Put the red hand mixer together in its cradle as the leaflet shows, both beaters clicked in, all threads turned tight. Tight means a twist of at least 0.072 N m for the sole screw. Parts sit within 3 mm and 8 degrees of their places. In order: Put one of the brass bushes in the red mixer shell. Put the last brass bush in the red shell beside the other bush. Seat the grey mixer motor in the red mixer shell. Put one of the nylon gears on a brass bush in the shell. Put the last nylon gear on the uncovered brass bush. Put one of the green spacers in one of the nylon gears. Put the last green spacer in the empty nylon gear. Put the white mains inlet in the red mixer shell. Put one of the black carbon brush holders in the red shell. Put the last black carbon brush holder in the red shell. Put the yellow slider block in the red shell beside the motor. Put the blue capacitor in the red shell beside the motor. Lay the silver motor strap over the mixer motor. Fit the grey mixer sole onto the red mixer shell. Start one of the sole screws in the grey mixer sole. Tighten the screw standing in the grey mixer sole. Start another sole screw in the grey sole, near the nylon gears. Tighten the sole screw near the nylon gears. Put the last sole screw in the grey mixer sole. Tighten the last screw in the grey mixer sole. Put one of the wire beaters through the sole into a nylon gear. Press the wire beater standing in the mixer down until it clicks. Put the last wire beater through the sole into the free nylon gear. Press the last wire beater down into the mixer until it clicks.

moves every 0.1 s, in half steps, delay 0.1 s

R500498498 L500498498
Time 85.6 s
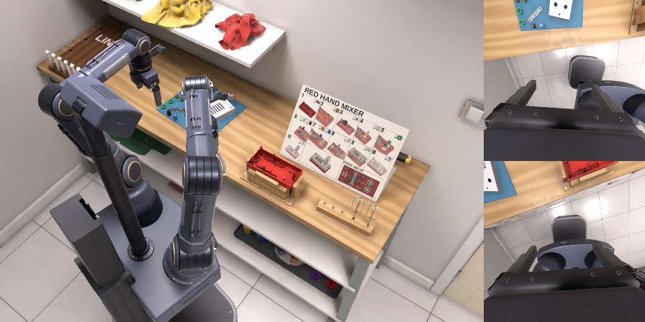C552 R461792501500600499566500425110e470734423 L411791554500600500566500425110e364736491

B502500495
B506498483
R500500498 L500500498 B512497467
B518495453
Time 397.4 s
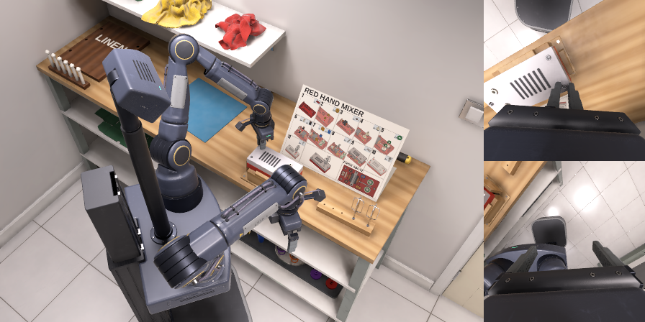C552 R522787414500600500530500405110e462731364 L510841536500600500459500591014e447737551

L498500500500412500500
L498500500500394500500
L498498500500392500500
L498498500500388500500
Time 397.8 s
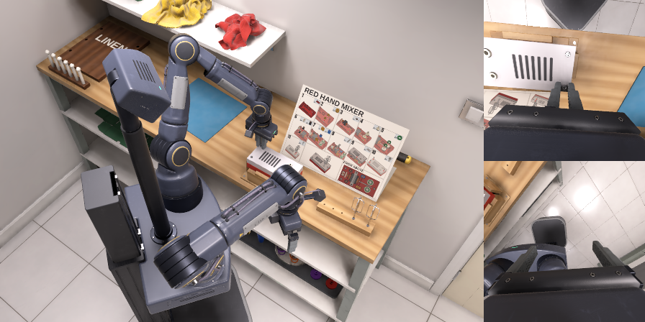C552 R522787414500600500530500405110e462731364 L510841536500600500409500541014e448735547

L498498500498388500500
L498498500500388500500
L498500500500388500500
L498500500500388500500
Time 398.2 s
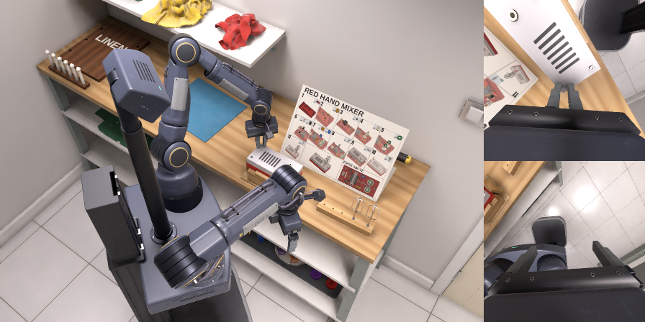C552 R522787414500600500530500405110e462731364 L510841536500600500409500460014e449733544

L498498500500390500500
L498498500500388500500
L498498500500390500500
L496498499500390500500
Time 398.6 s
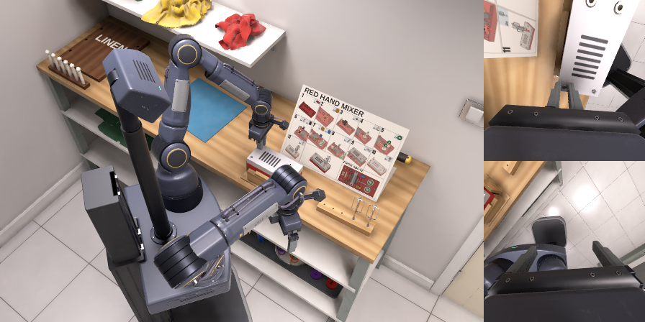C552 R522787414500600500530500405110e462731364 L510841536500600500469500405014e450731540

L498498500500390498500e502496492
L498500500500390498500
L498500500500390500500
L498498500498390500500
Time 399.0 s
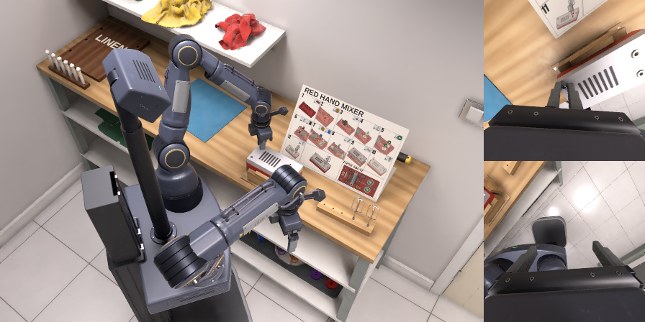C552 R522787414500600500530500405110e462731364 L510841536500600500549500413014e451730538

L498498500500390500500
L496498499500390500500
L498500500500390500500
L498500500500390500500
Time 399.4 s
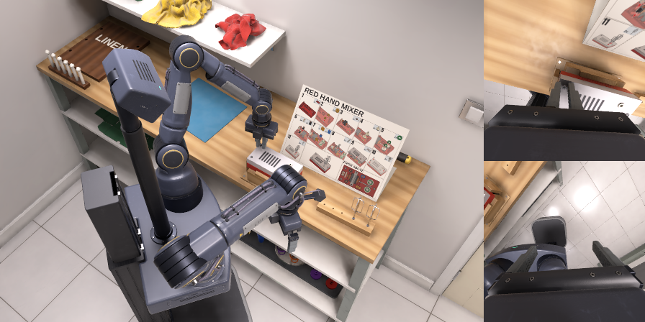C552 R522787413500600500530500405110e462731364 L510841536500600500597500478014e452729534

L498498500500390498500
L498498498500390498500
L496498499500390500500
L498500500498390500500
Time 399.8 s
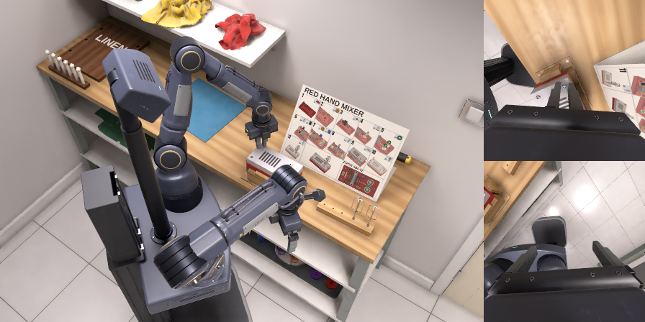C552 R522787413500600500530500405110e462731364 L510841535500600500581500558014e453728531

L498500500500398498486
L498498500500436500500
L498498500500478500500
hold
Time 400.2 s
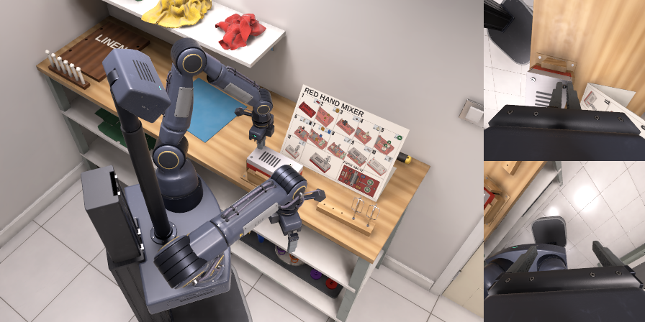C552 R522787413500600500530500405110e462731364 L510841535500600500544500590008e454727528

hold
hold
L498498500500548500500
L498498500500594500500
L498498500500610500500
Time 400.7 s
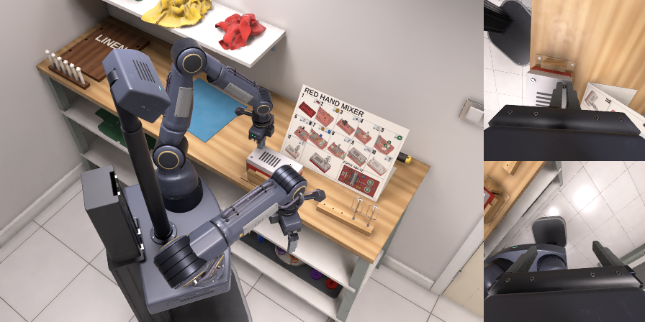C552 R522787413500600500530500405110e462731364 L510841535500600500565500576008e454728530

L498498500500610500500e491508523
L498498502500612500500
L498498502500612500500
L498498500500612500500
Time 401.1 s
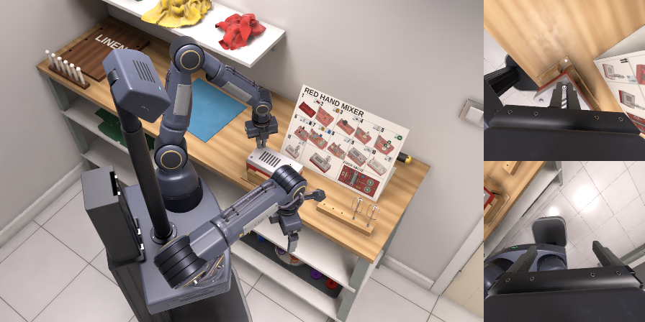C552 R522787413500600500530500405110e462731364 L510841535500600500600500503008e452729534

L498498500500610500500
L498498500500612500500
L498498500500612500500
L498498500500612500500
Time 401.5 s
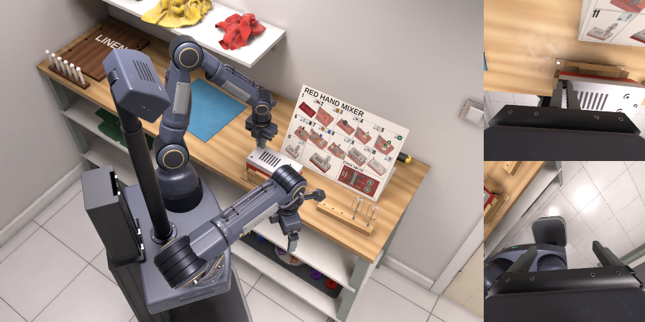C552 R522787414500600500530500405110e462731364 L510841536500600500569500427008e451730537

L498498500500610498500
L498498500500614498500
L498498498502610500500
L498498498502612500500
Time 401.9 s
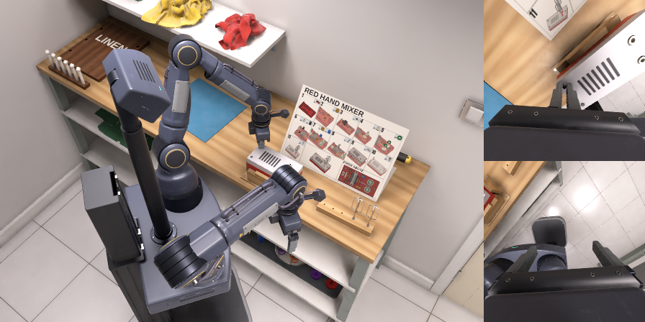C552 R522787414500600500530500405110e462731364 L510841536501600500492500400008e450731540

L498498498500612500500
L498498500500612500500
L498498500500612500500
L498498500500612500500e494510521
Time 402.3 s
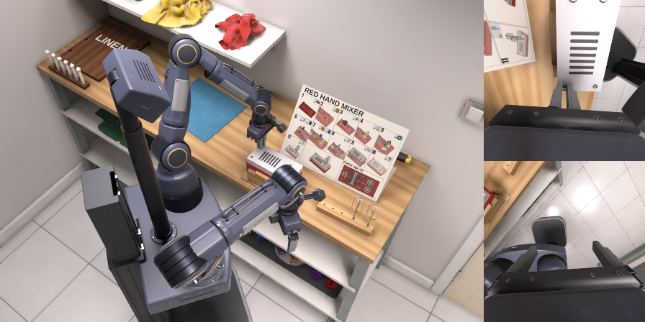C552 R522787414500600500530500405110e462731364 L510841536500600500420500440008e449733543

L498498498500612500500
L498498498500612500500
L498498498500610500500
L498498498500610500500
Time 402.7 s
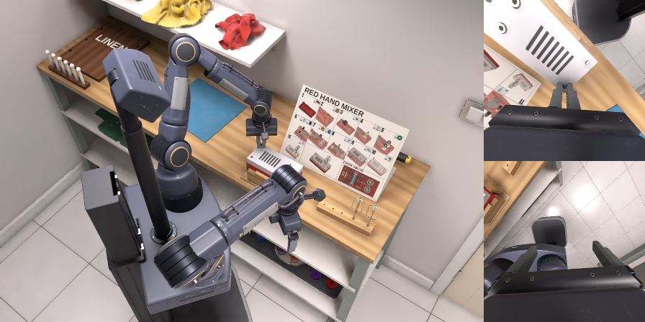C552 R522787414500600500530500405110e462731364 L510841536500600500402500519008e448735547

L498498500500614500500
L498498500500610500500
L496498499500604500500
L496498499500566500500
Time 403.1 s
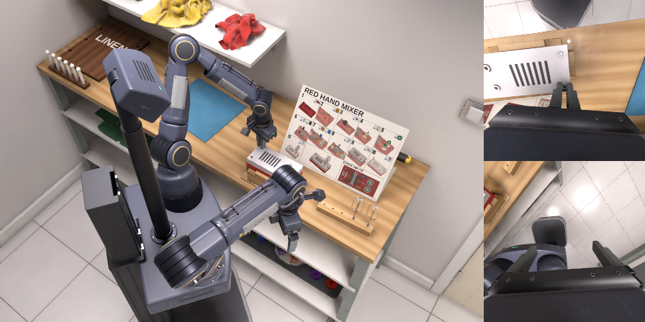C552 R522787414500600500530500405110e462731364 L510841536500600500448500585008e447737550

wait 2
L498498500500500500500
hold
L498498500500500500510
L498498500500500500506
hold
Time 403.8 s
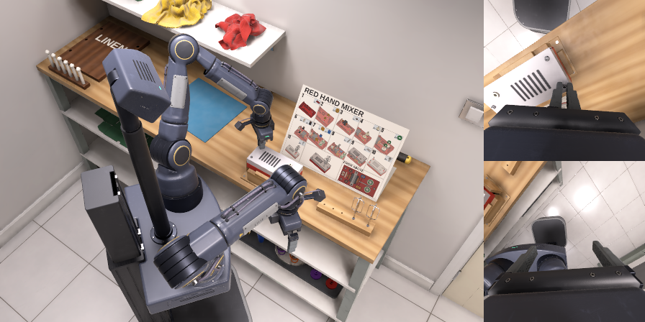C552 R522787413500600500530500405110e462731363 L510841536500600500466500594008e447737551

hold
hold
hold
L498498500500492500500
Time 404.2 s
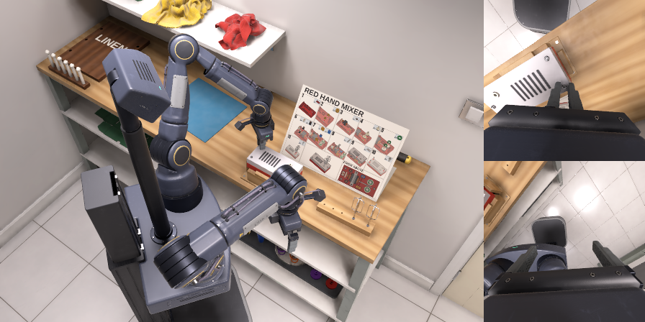C552 R522787414500600500530500405110e462731364 L510841536500600500466500594014e447737551

L498498500500452500500
L498500500500412500500
L498500498500392498500
L498498498500388498500
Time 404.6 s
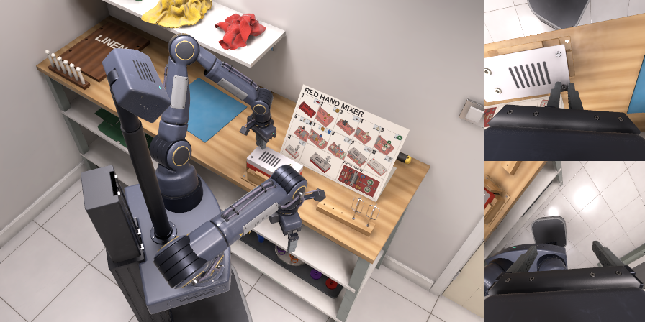C552 R522787414500600500530500405110e462731364 L510841536501600500422500562014e448736548

L498498500500388500500
L498498500500388500500
L498498500500388500500
L496500499498388500500e502496492
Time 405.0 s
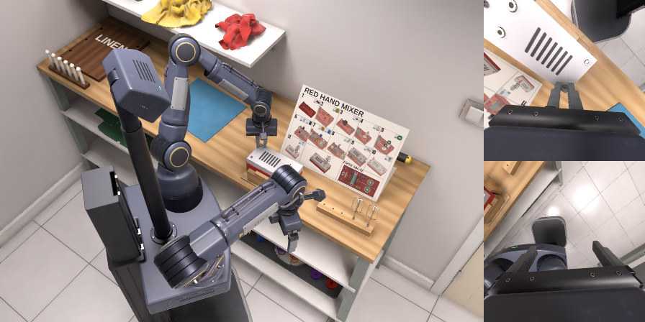C552 R522787414500600500530500405110e462731364 L510841535500600500402501482014e449733544

L498500500500388500500
L498498500500388500500
L498498500500388500500
L496498499500390500500
